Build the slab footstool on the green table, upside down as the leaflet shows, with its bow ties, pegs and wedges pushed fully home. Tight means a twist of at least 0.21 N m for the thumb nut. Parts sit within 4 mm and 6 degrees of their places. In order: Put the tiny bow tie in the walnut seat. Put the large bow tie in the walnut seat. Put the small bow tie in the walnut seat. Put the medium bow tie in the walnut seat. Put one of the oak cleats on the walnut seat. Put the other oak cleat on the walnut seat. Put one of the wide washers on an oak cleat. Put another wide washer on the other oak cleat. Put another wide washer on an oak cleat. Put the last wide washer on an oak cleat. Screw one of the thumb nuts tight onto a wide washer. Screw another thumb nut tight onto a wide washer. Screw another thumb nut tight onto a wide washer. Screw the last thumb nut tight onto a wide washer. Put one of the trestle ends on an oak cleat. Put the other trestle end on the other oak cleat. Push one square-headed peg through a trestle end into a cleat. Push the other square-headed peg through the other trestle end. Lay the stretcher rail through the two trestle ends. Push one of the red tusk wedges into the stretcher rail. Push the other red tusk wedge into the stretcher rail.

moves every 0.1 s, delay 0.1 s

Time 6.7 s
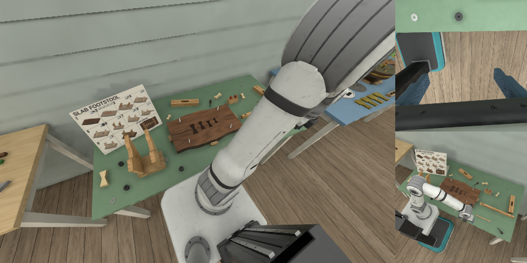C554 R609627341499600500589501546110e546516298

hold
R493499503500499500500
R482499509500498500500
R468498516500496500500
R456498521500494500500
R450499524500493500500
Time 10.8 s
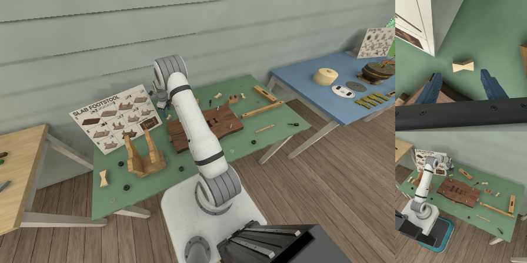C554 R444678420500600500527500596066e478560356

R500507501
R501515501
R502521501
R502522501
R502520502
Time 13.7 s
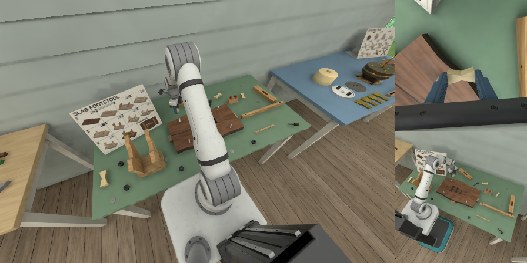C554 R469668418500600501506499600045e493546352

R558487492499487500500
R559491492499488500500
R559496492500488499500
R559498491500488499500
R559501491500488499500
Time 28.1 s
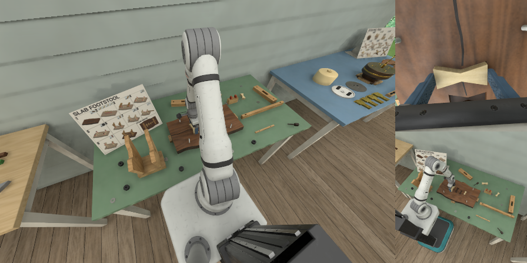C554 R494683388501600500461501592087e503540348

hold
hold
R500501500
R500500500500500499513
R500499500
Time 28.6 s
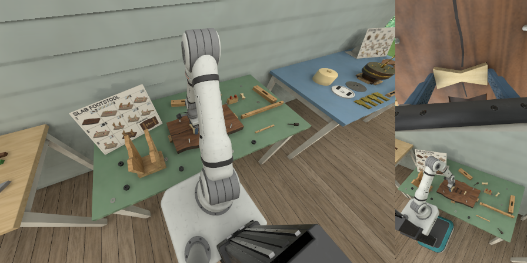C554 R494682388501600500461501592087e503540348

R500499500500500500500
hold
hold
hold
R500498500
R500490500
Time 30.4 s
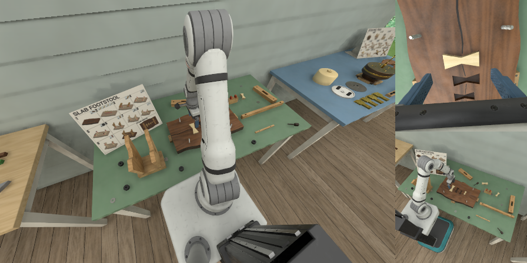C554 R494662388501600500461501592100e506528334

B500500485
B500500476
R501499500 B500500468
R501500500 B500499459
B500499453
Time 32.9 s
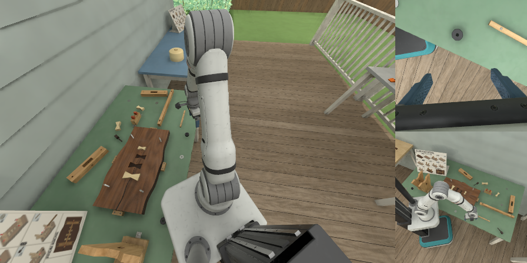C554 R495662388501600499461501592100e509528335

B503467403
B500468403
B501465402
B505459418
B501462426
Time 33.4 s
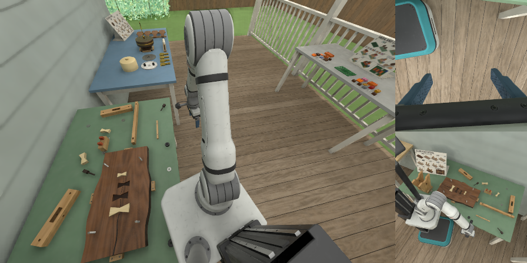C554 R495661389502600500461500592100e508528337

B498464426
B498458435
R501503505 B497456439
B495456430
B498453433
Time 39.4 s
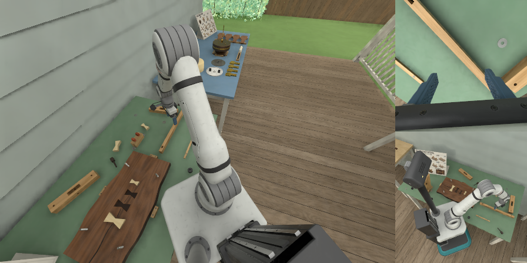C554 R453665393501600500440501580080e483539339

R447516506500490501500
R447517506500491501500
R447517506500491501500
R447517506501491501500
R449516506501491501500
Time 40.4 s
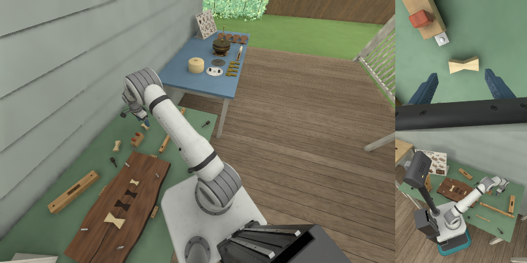C554 R404682398501600500418501558080e456567345

hold
hold
R501508500500500501500
R502516499
R502521499
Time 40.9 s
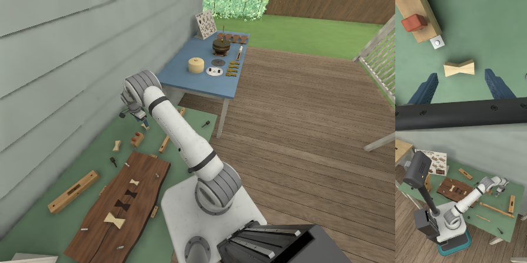C554 R404684399500600500418500558080e456569346

R501518500
R501511500
hold
R500500499
R500500499501500500460
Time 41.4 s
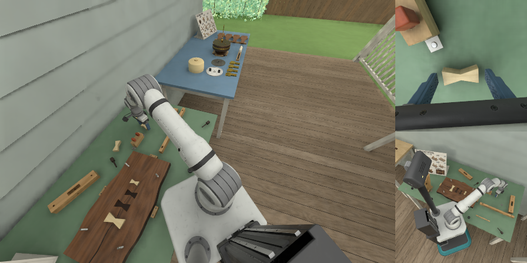C554 R405690398499600500418500558080e455572347

R500500500500500500460
R500499500500500500460
R501500500500500500460
R500500499500500500460
R500500500500500500490
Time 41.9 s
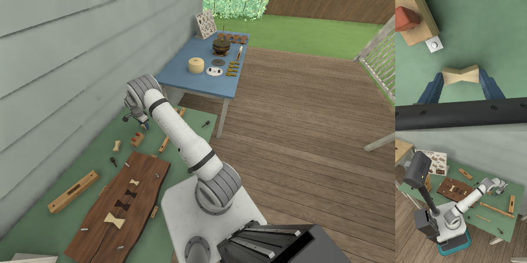C554 R405690398499600500418499558059e455572346

R500500500500500500490
R500500500500500500490
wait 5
R501489498
R501477494500499500500
R502466483500498500500
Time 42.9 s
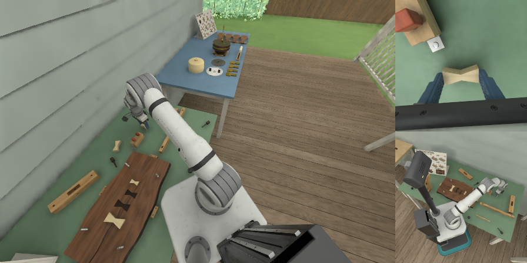C554 R405686397499600500418499557059e456568345

R503462471500497500500
R504459464500496500500
R505459461500496500500
R505462458499496500500
R505467454499496499500
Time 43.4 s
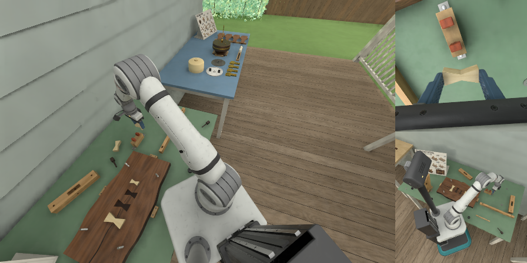C554 R407665379499600501414498552059e462546331

R505476450499496499500
R505483446500496500500
R505490444500496500500
R506496444499496500500
R506502444499496500500
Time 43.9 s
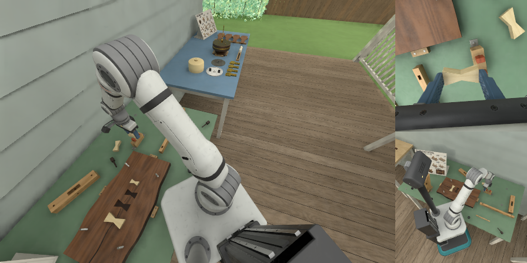C554 R410657351499600501411499545059e466533314

R505505444499496500500
R505507444499496500500
R505509444500496500500
R505510444500496500500
R505510444499496500500
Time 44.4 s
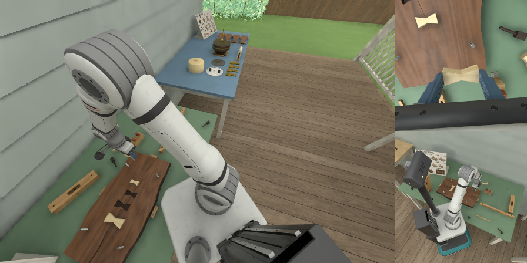C554 R413661320499600501408499539059e467528300

R505510445499496500500
R506511445499496500500
R506512446499496500500
R505512450499497500500
R503510460500497500500
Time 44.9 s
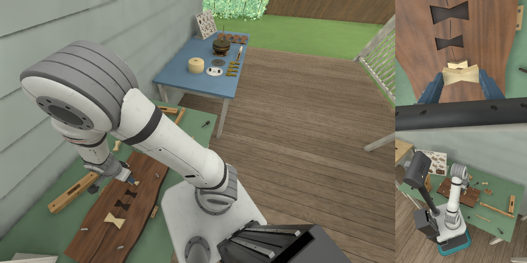C554 R416667292499600500405499532059e464527286

R502507470
R501504484499499500500
R501501495
hold
hold
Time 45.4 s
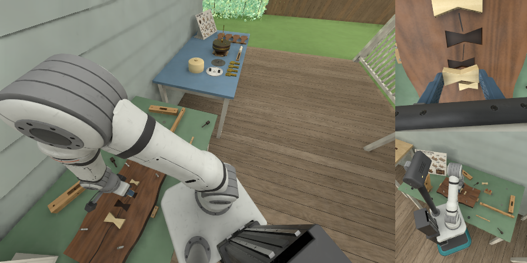C554 R417669284499600500405499530059e462528282

R499508500
R499517501500500499500
R499521501
R499519501
R499515501
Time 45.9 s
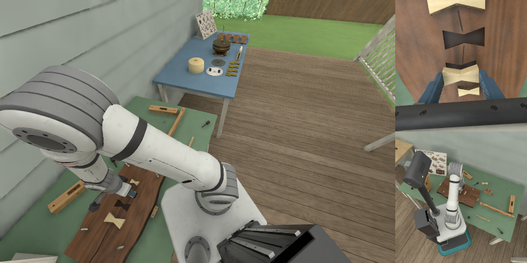C554 R416677284500600500405500530059e456533283

R500511501
R500508500
R501508500
R500509500
R500510500
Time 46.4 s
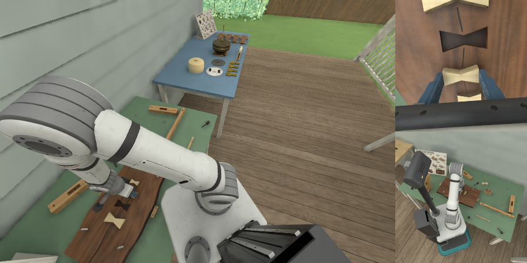C554 R416682284500600500405500530059e452537283

R500505500
hold
hold
R500501500
R500499500500500500513
hold
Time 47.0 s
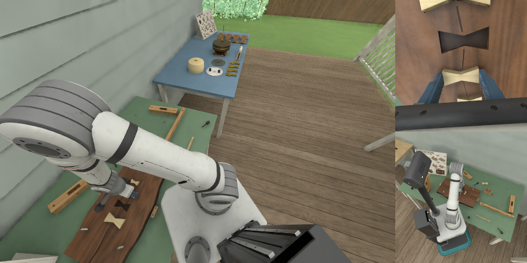C554 R416682284500600500405500530059e451537283

hold
hold
R500497501500501500500
R499488502
R496478507500503500500
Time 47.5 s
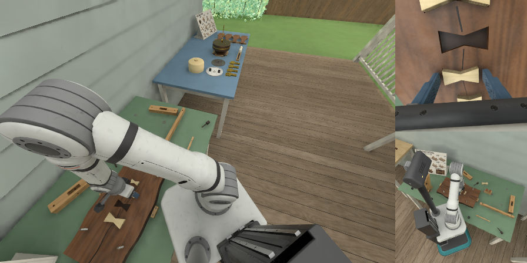C554 R416681284500600500405500531072e453535283

R487474520500509500500
R478476534500515500500
R472480544500519500500
R470484547500520500522
R469489548500520500500
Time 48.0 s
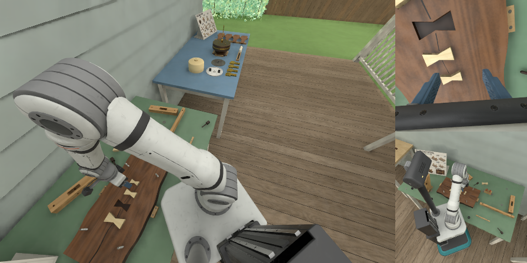C554 R406669300500600500415500552072e457533292

R468493548501520500500
R468496549501520500500
R468498549500520500500
R469502549500520500500
R469506549501520500500
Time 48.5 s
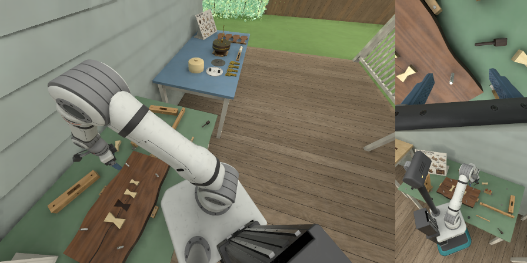C554 R389667326500600499440501580094e450543306

R469511547501521501500
R469516546501521501500
R471522544500520501500
R474525540500519501500
R480523531501515501500
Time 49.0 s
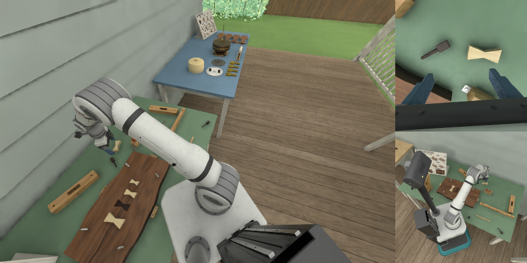C554 R373675350500600499474501597094e440563319

R486518521501511500500
R493510510501506500500
hold
R500499500500500501500
hold
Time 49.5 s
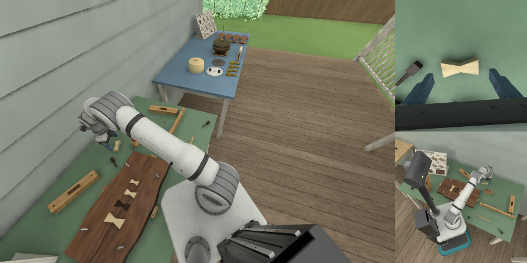C554 R368682358500600500488500599094e437571322

hold
R499509500
R499517499
R500522499
R500519499
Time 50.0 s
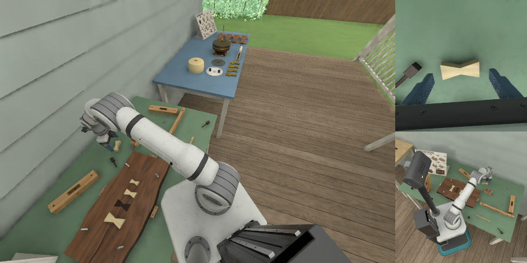C554 R368686358500600500488500599094e436575323

R500511499
hold
R500500500
R500500500500500500460
R500500500500500500460
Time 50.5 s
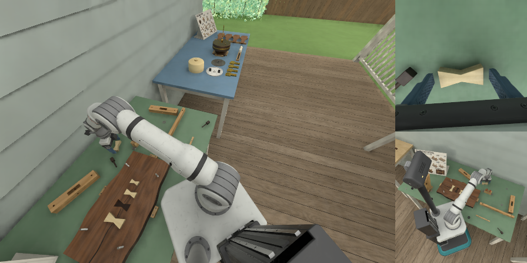C554 R367691358500600500488500599094e435577323

R500499500500500500460
R500499500500500500460
R500500500500500500460
R500500500500500500490
R500500500500500500490
R500500500500500500490
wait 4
R501489498500499500500
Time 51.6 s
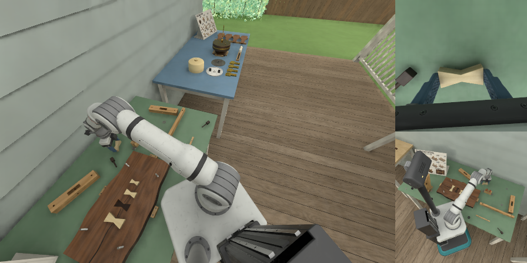C554 R367691358500600500488500599073e435577323

R503477494500497500500
R509469482500492500500
R515467469500487500500
R519467461500484500500
R521468458500482500500
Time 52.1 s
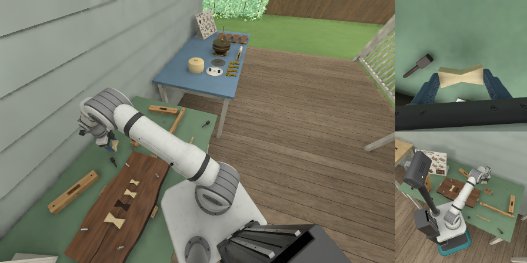C554 R372677349499600500474500597073e441559316

R522474455500481499500
R523479452500482499500
R523485450500482499500
R524489450500481499500
R524493450499482499500
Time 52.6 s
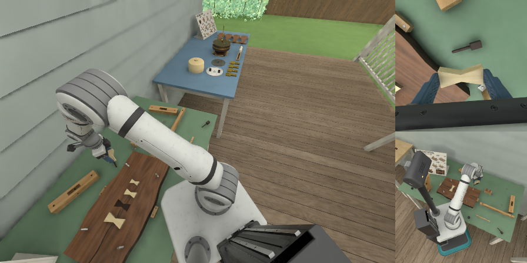C554 R384666324500600501443499582073e450541301

R524495449499482500500
R525498449500482500500
R525500448500482500500
R524502449499482499500
R524504450499482499500
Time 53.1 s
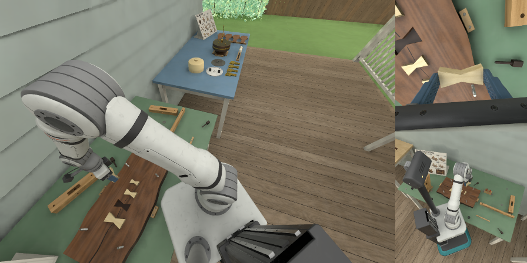C554 R397664296499600501419499558073e457532287

R523507451500483500500
R522509454500484500500
R518509463499487500500
R513507473499490500500
R507504486
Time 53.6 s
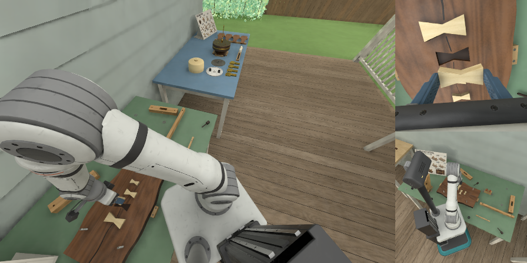C554 R409668274499600500406499533073e459530276

hold
R500500500
hold
R500501500
R500509500
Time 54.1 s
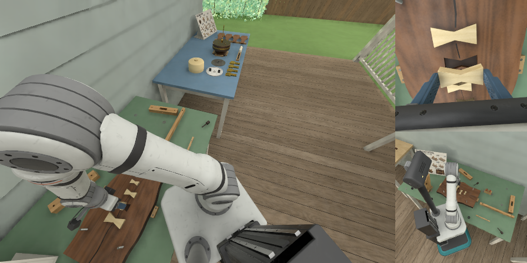C554 R410669271499600500405499531073e459531275

R499517500500500499500
R499521499
R499520499
R500515499
R500511500
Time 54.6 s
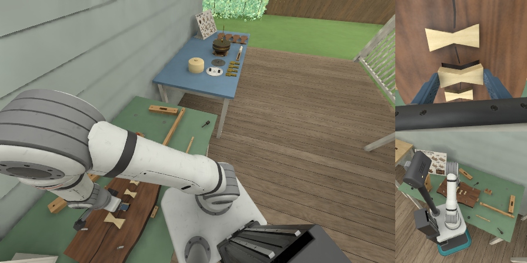C554 R409678271501600500405501531073e452536274

R500509500
R500508500
R500508500
R500507500
R500505500
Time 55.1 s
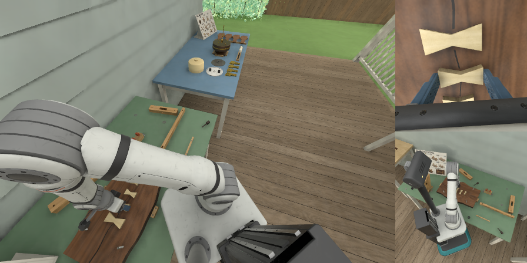C554 R409683271500600500405500531073e449539274

hold
hold
R500501500
R500500500500500500513
R500499500
hold
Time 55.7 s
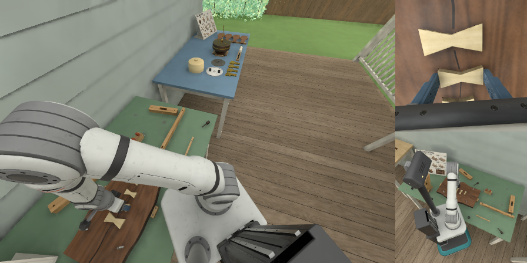C554 R409682271500600500405500531073e449539274

hold
hold
hold
R500498500
R498489501
R494480502
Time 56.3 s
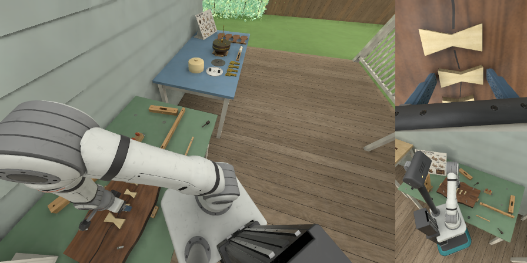C554 R409682271500600500405500531086e450538274

R480474506500503500500
R465475509500506500500
R453480512500507500500
R449486513500507500485
R447494514500507500500
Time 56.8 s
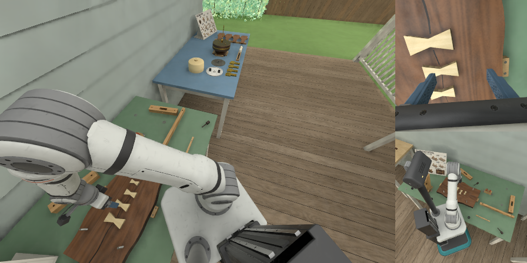C554 R393670275500600500408500538086e450539278

R446500514500507500500
R446504514500507500500
R447507514500508501500
R448510514501507501500
R448512514501507501500
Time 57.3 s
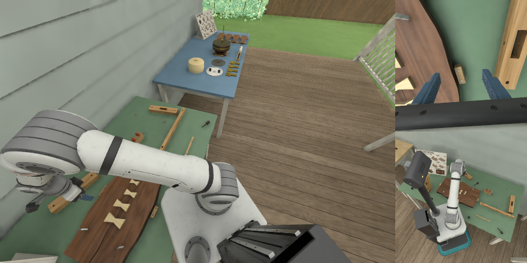C554 R364671282501600500414501551071e435556282

R449513513500507501500
R453514512500507501500
R462513510500505501500
R473511507500504501500
R486506503
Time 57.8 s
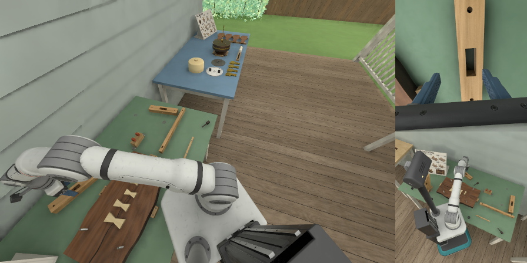C554 R341678289501600500420501560071e424580285

R495502501
hold
hold
R500507500
R500516499
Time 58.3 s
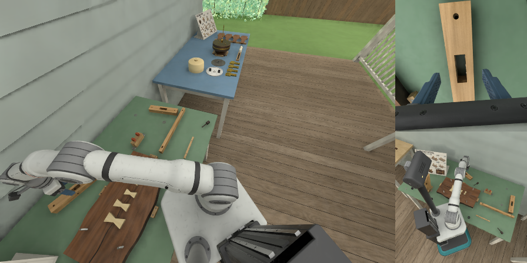C554 R338679289500600500421500561071e423582285

R500522500
R500522500
R500521500
R500518500
R500511500
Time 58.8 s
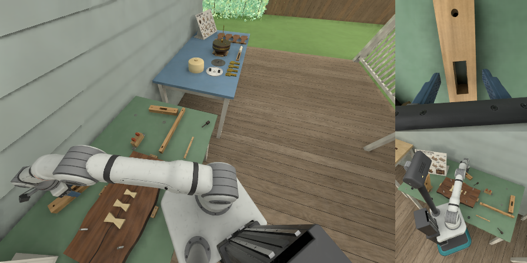C554 R338690289500600500421500561071e421590285

R500503500
hold
R501500500500500500460
R500500500500500500460
R500500500500500500460
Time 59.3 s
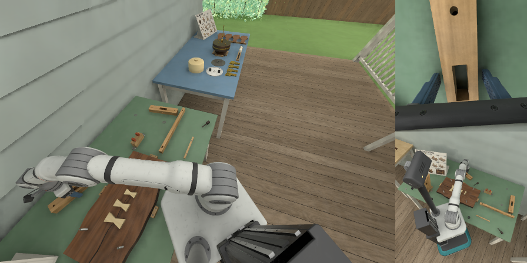C554 R338692289500600500421500561066e421590285

R500500500500500500460
R500500500500500500460
R500499500500500500460
R500499500500500500490
R500499500500500500490
R500499500500500500490
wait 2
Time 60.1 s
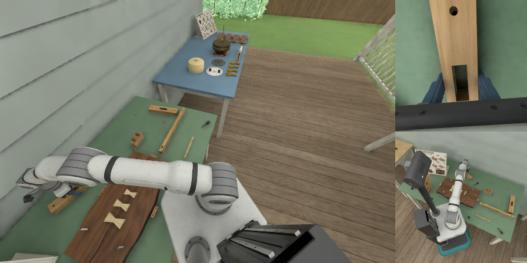C554 R338692289500600500421500561050e421590285

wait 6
R502486498
R506474495
R519468485500501501500
R533471474500503500500
R541472467500510500500
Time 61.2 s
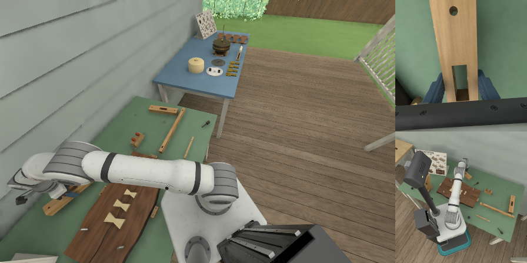C554 R346681283499600500422500563050e426574282

R544474465500519499500
R545477466500528499500
R545478465499534499500
R545479464499539500500
R545480464499542500500
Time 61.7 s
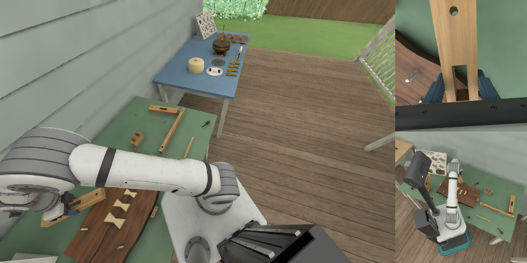C554 R369669265499600500465500593050e440549272

R546484463499540499500
R546488463499536499500
R546495463500530499500
R544501465500523499500
R536505471500514500500
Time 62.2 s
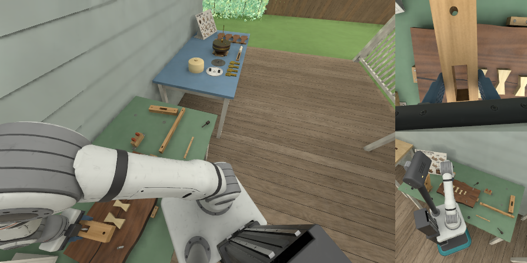C554 R394665246500600501525499597050e454536262

R526507479499506500500
R513504489499502500500
R504501497
hold
hold
hold
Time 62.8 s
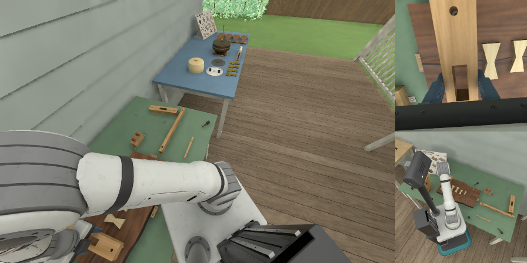C554 R401667240499600500531500595050e457535259

R500500500
hold
R500500500
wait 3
R499504500500500499500
R498508501
